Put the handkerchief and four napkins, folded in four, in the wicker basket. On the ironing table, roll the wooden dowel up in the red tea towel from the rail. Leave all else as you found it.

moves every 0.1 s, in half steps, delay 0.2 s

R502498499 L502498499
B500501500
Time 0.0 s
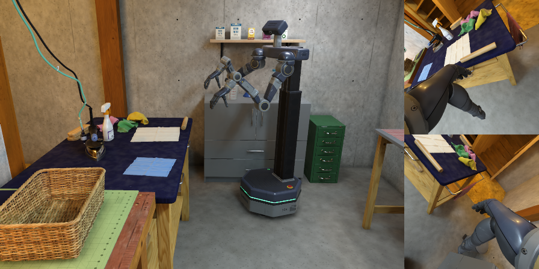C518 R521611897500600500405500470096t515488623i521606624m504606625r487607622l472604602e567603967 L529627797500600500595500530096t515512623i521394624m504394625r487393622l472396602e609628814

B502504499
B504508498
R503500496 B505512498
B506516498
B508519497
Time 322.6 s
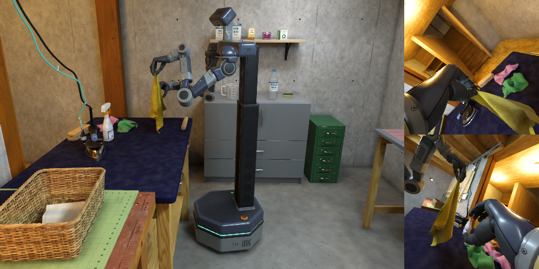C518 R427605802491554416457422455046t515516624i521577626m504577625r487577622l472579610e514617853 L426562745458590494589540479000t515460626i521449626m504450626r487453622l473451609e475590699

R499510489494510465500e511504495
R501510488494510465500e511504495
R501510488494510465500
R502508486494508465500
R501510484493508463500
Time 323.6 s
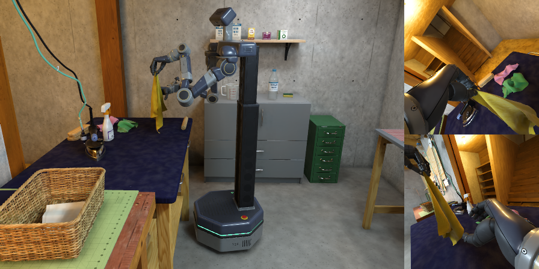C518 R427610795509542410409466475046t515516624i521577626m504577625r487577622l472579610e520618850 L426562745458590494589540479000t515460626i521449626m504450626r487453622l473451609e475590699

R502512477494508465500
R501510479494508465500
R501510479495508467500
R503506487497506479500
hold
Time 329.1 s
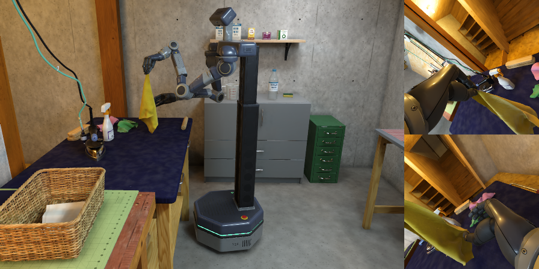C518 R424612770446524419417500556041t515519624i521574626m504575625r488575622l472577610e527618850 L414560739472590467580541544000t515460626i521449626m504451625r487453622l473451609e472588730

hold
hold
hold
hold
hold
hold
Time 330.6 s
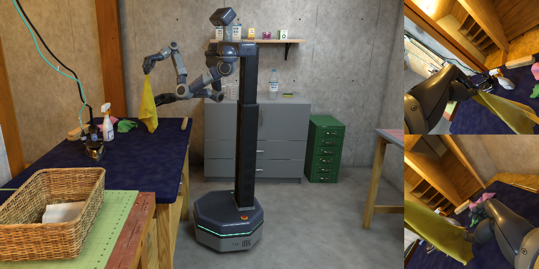C518 R423612770448524418416501554041t515519624i521574626m504575625r488575622l472577610e526618851 L414560739472590467580541544000t515460626i521449626m504451625r487453622l473451609e472588730

R477506485500476496500t500502500i500498500m500498500l500498500e441482534
R478504482501478497500t500504500i500498500m500498500e430474539 L504498498
R479504479501480497500t500499500i500501500m500498500e426470536
R482504478501488497500i500501500e448484512
R486506476500496500500e471502486
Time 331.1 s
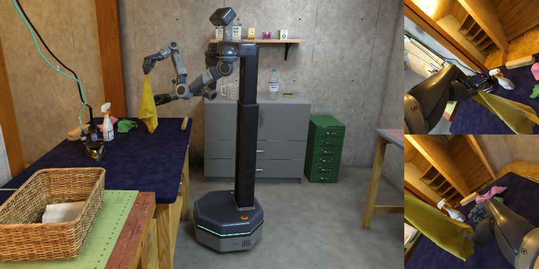C518 R417615765468527409406503534035t515523624i521572626m504573625r488573622l472575610e508612860 L414560739472590467580541544000t515460626i521449626m504451625r487453622l473451609e472588730

R489508472e482512473
R489508470e484514468
R489508468
R489508470
R494506483
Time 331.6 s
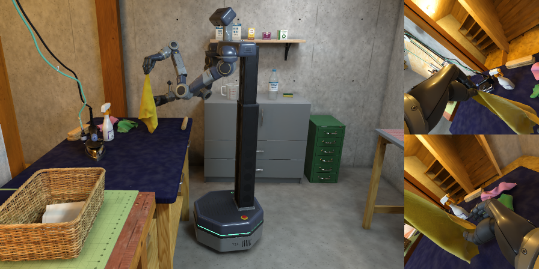C518 R413617758471527408405504531037t515521624i521573626m504572625r488573622l472575610e502614854 L414560739472590467580541544000t515460626i521449626m504451625r487453622l473451609e472588730

hold
R504498498
hold
hold
hold
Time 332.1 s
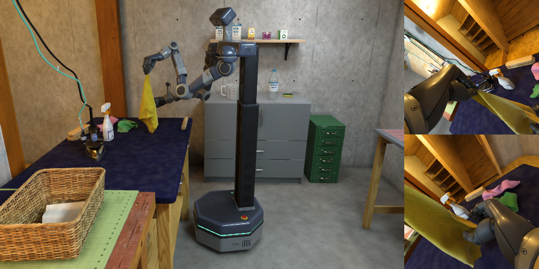C518 R411618755471527408405504531037t515521624i521573626m504572625r488573622l472575610e502615851 L414560739472590467580541544000t515460626i521449626m504451625r487453622l473451609e472588730

hold
hold
hold
hold
hold
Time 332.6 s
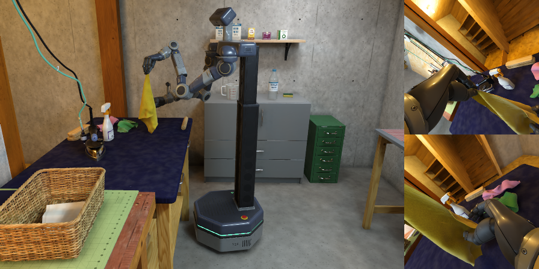C518 R411618755471527408405504531037t515521624i521573626m504572625r488573622l472575610e502615851 L414560739472590467580541544000t515460626i521449626m504451625r487453622l473451609e472588730

hold
Rt500505500i500494500m500495500r500495500l500496500
hold
Ri500494500r500495500l500496500
Rt500504500i500494500m500495500r500494500l500495500
Rt500504500i500494500r500495500l500495500
Rt500504500i500494500m500495500r500494500l500495500
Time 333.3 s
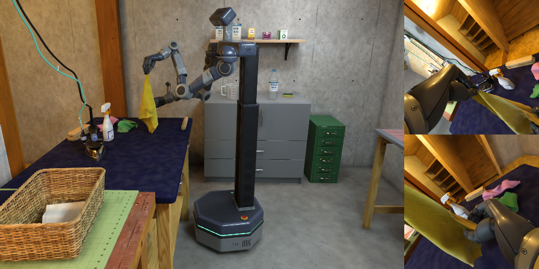C518 R411618755471527408405504531026t515526624i521566626m504567625r488568622l472571610e502615851 L414560739472590467580541544000t515460626i521449626m504451625r487453622l473451609e472588730

Rt500504500i500494500m500495500r500494500l500494500
Rt500504500i500494500m500495500r500494500l500494500
Rt500504500i500494500m500495500r500494500l500494500
Rt500504500i500494500m500495500r500494500l500494500
Rt500505500i500493499m500495500r500494500l500494500
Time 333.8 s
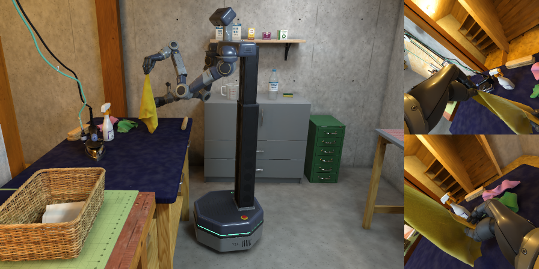C518 R411618755471527408405504531011t515532624i521556626m504559625r488558622l472561610e502615851 L414560739472590467580541544000t515460626i521449626m504451625r487453622l473451609e472588730

Rt499505500i500493499m500495500r500494500l500494500
Rt499505500i500494499m500495500r500494500l501494499
Rt500505500m500495500r500495499l501494499
Rt500507500m500495500
Rt500508500m500495500
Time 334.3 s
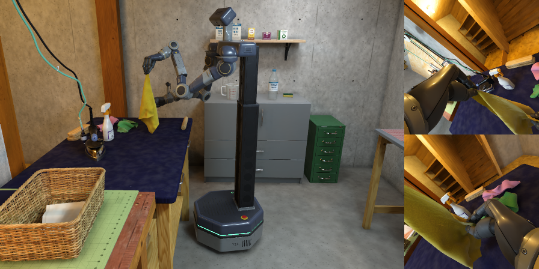C518 R411618755471527408405504531000t515537625i522550626m504551625r487549622l473551609e502615851 L414560739472590467580541544000t515460626i521449626m504451625r487453622l473451609e472588730

Rr500499500
Rt501510496i499495498m500497498
Rt502518494i499491496m500494497
Rt503522492i498488495m501493496
Rt503522493i498489496m501493497
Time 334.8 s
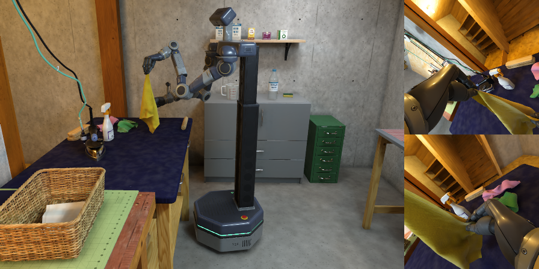C518 R411618755471527408405504531000t514539626i522550625m504549626r487547621l473549609e502615851 L414560739472590467580541544000t515460626i521449626m504451625r487453622l473451609e472588730

hold
hold
hold
hold
hold
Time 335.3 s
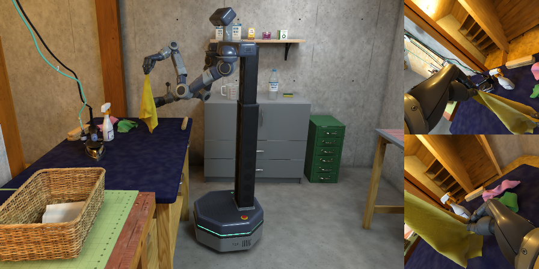C518 R411618755471527408405504531000t513539626i521550625m504549627r487547621l473549609e502615851 L414560739472590467580541544000t515460626i521449626m504451625r487453622l473451609e472588730

hold
hold
hold
hold
R502498499e505504493
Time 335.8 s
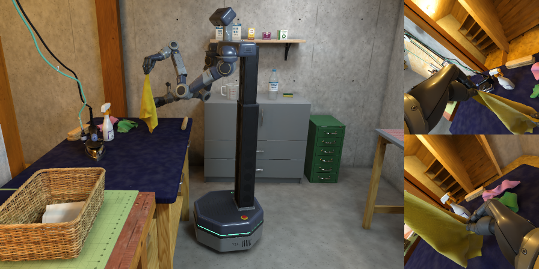C518 R411618755471527408405504531000t513539626i521550625m504549627r487547621l473549609e502615851 L414560739472590467580541544000t515460626i521449626m504451625r487453622l473451609e472588730

Re511510486
R503496501502500499500e510508488 L503498496502500499500
R504488507507498501500e496496506 L505496491504504498500e503504501
R507482514513496503500e485484523 L505496484504508500500e505508502
R509478518514496502500 L506496481506510499500e507512501
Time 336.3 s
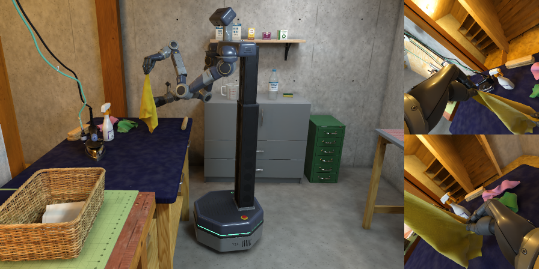C518 R411617755472530409405503531000t513539626i521550625m504549627r487547621l473549609e503616850 L414560738472591468581540543000t515460626i521449626m504451625r487453622l473451609e473588730

R507474519516496501500 L508498480507512496500e507510501
R509472518521494501500 L508500480507514496500e507510501
R510468520521494503500 L507500479508514498500e507510501
R510466524521494503500 L507500479508514498500e506508504
R511466526523494502500 L508504480507516496500e506510499
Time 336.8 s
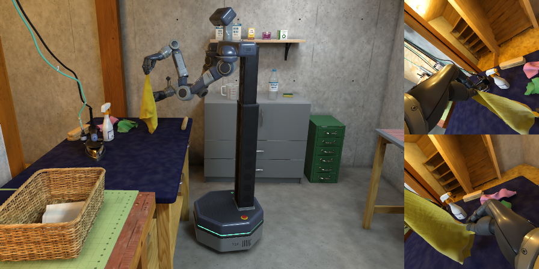C518 R413610761475545414404497526000t513540626i521550625m504549627r487547621l473549609e495607861 L415559734471593478587535535000t515460626i521449626m504451625r487453622l473451609e475591731

R511464526526494503500 L506506481507518496500
R510462524526492503500 L506506481508518498500
R510462524526492503500 L508510485510518497500
R511462526526494503500 L509512487510518497500
R511462528526494503500e468420529 L507512488509518496500
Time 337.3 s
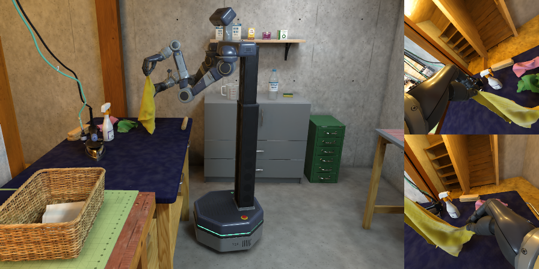C518 R415601769479564426402489518000t513540626i521550625m504550627r487547621l473549609e484590872 L416562730471595491593530523000t515460626i521449626m504450626r487453622l473451609e476594729

R513462527528492502500 L508514489509518496500
R511462528528492502500 L508516494510518497500
R511462526526492503500 L507518496510518497500
R511462526526494503500 L507518496511518495500
R511464523526494503500 L506520499509518496500
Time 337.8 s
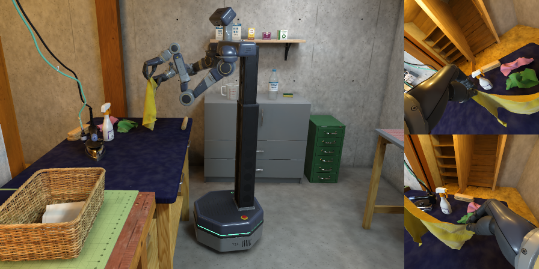C518 R418592778482580443402483508000t513540626i521550625m504550627r487547621l473549609e477568879 L418566728474596504596526508000t515460626i521449626m504450626r487453622l473451609e478597727

R512468521526492503500 L506520504510518497500e511516486
R511468522523494502500 L506520504510516497500
R509468522521494503500e501438506 L506520504507514496500
R510472520521494503500 L506520508507514496500
R510474520519496502500 L505518511508514498500
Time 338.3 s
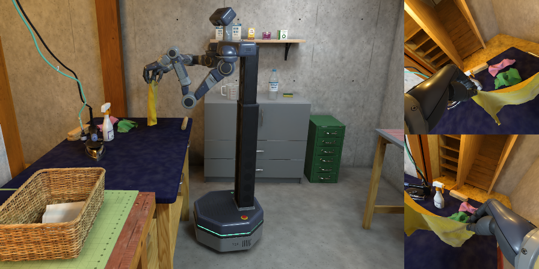C518 R420583786483591462402480498000t513540626i521550625m504550627r487547621l473549609e476550882 L419572730479596516597522495000t515460626i521449626m504450626r487453622l473451609e481600724

R508476516517496503500 L505518511506512499500
R507478514516496501500 L504516509505510497500
R505482511512496501500 L505512506504508498500
R504492504507498501500 L504506503
R503496501 L503500501501502502500
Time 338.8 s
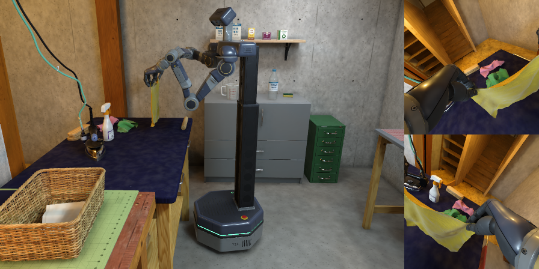C518 R422577791482596476403480491000t513540626i521550625m504549627r487547621l473549609e477540882 L420577733484596524597520485000t515460626i521449626m504450626r487453622l473451609e483603725

hold
hold
hold
hold
hold
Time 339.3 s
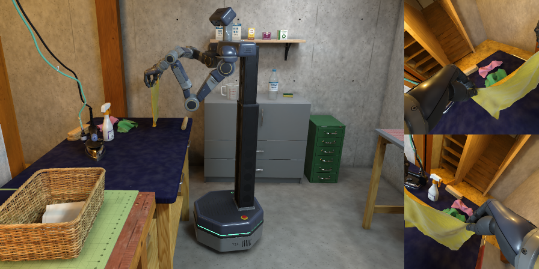C518 R422577791482596477403480490000t513540626i521550625m504549627r487547621l473549609e477540882 L420577733483596524597521484000t515460626i521449626m504450626r487453622l473451609e484603725

hold
R504500498
hold
hold
hold
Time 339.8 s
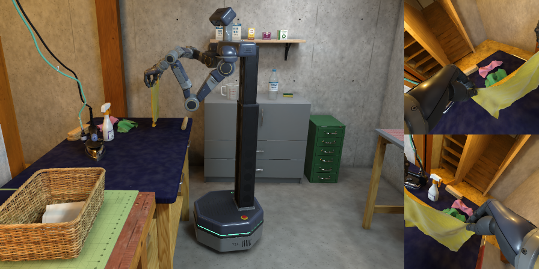C518 R422577791482596477403480490000t513540626i521550625m504549627r487547621l473549609e477540882 L420577733483596524597521484000t515460626i521449626m504450626r487453622l473451609e484603725

hold
hold
hold
hold
hold
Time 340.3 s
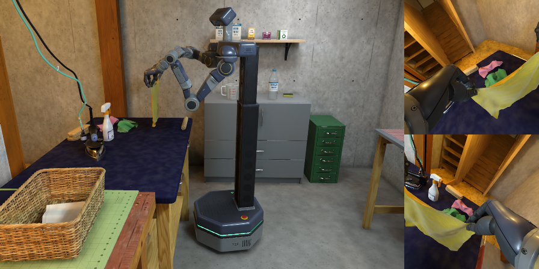C518 R422577791482596477403480490000t513540626i521550625m504549627r487547621l473549609e477540882 L420577733483596524597521484000t515460626i521449626m504450626r487453622l473451609e484603725

hold
Re495518498
Re485560496
Re479586490
Re480588481
Re480588474
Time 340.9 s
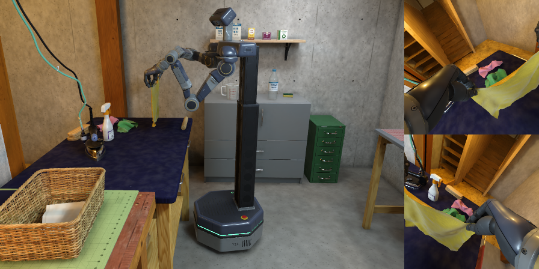C518 R422577791482596477403480490000t513540626i521550625m504549627r487547621l473549609e475551881 L420577733483596524597521485000t515460626i521449626m504450626r487453622l473451609e484603724

Re482584469
R503498496e485582465
Re486576458
Re490572456
Re491568451
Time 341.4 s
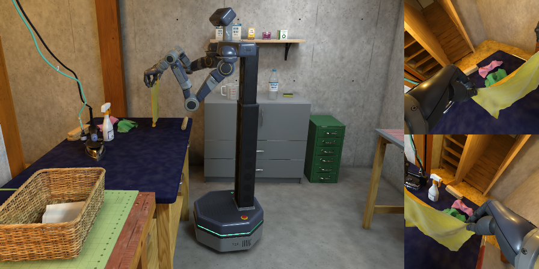C518 R422577791482596477403480490000t513540626i521550625m504549627r487547621l473549609e471574872 L420577733483596524597521485000t515460626i521449626m504450626r487453622l473451609e484603725

Re493566445
Re496548455
hold
hold
hold
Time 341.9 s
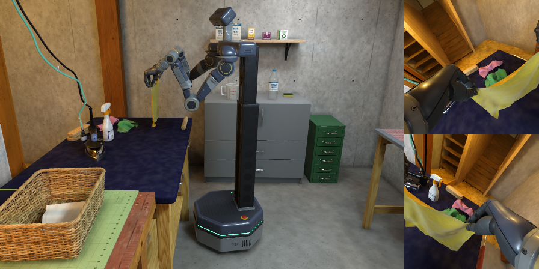C518 R422577791483596477403480490000t513540626i521550625m504550627r487547621l473549609e469588861 L420577733483596524597521485000t515460626i521449626m504450626r487453622l473451609e484603725

hold
B499503499
B497512495
B495525490
L506498490502500499500 B492537486
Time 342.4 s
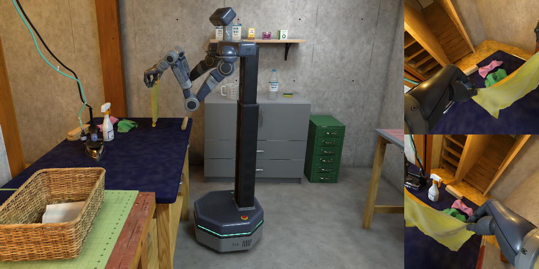C518 R422577791482596477402480491000t513540626i521550625m504549627r487547621l473549609e471587859 L420577733483596524596521484000t515460626i521449626m504450626r487453622l473451609e484603723

B490546482
R506496490 B489553479
B488558477
B487560476
B487560476
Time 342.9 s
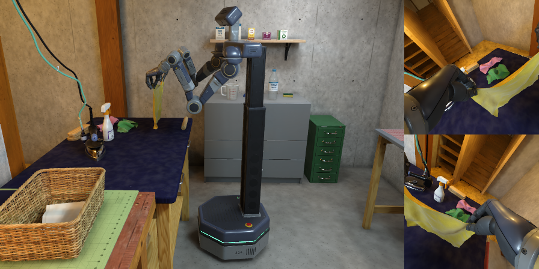C518 R434577773481596479402480498000t513540626i521550625m504549627r487547621l473549609e486587839 L427577715486596526595520477000t515460626i521449626m504450626r487453622l473451609e490603702

B488557478
B489551480
B491544482
B493535486
B495524491
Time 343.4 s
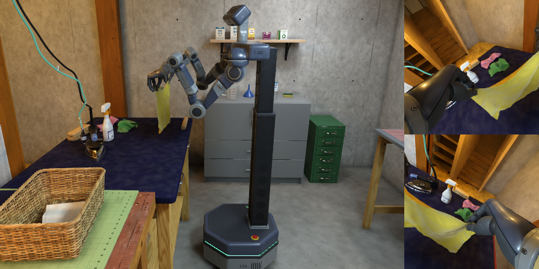C518 R444577753479596481402480506000t513540626i521550625m504549627r487547621l473549609e502587815 L433577696488596527593521469000t515460625i521450626m504450626r487453622l473451609e494603678

B497512495
hold
hold
hold
hold
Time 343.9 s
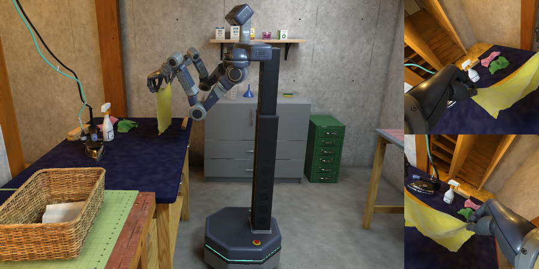C518 R446577750479596481402480508000t513540626i521550625m504549627r487547621l473549609e506588810 L434577693488596527592520467000t515460625i521450626m504450626r487453622l473451609e495603673

hold
hold
hold
hold
hold
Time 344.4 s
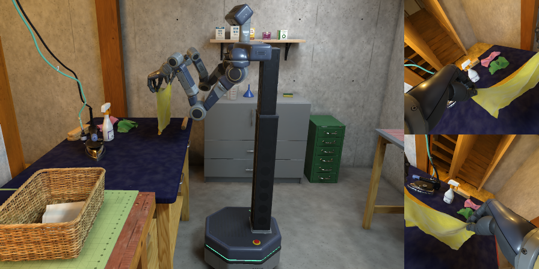C518 R446577749479596481402480508000t513540626i521550625m504549627r487547621l473549609e505587809 L434577692488596527592520467000t515460625i521450626m504450626r487453622l473451609e495603673

hold
hold
hold
hold
hold
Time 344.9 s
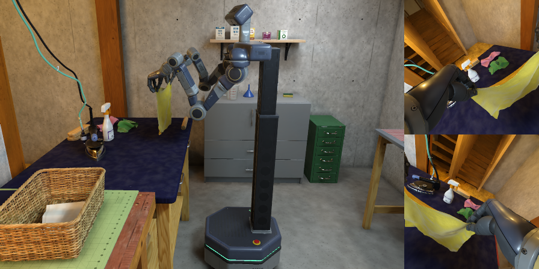C518 R446577749479596481402480508000t513540626i521550625m504549627r487547621l473549609e505587809 L434577693488596527592520467000t515460625i521450626m504450626r487453622l473451609e495603673

hold
hold
hold
hold
R506498495 L508498494
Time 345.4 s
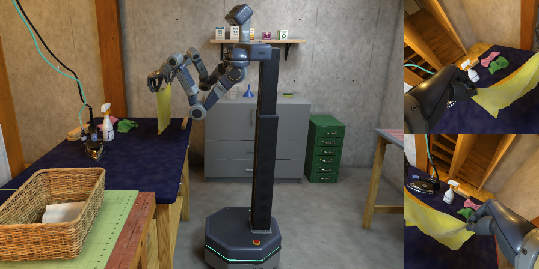C518 R446577749479596481402480508000t513540626i521550625m504549627r487547621l473549609e505587809 L434577693488596527592520467000t515460625i521450626m504450626r487453622l473451609e495603673

R526500472502496499500 L537500471498498501500
R545502451502494499500 L565502446497496499500
R545502447503494501500 L568500440498494501500e508522431
R538502450502492499500 L558502447498496501500e508520380
R532506453502492499500 L551508450498496496500e513514373
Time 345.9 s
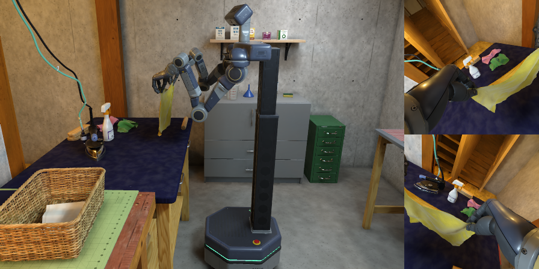C518 R453578742479596481402480504000t513540626i521550625m504549627r487547621l473549609e501587806 L444577684486596525593521470000t515460625i521450626m504450626r487453622l473451609e497606665

R527508455504492498500e475484486 L548512452498496496500e522508391
R524508457504492498500e475472494 L542512455496496497500e527508415
R522512463502492499500e479476495 L536512460497496499500e530506438
R517514467502492499500e487490491 L530512465497494499500e531508458
R512514470502492499500 L523512469497494499500e528510475
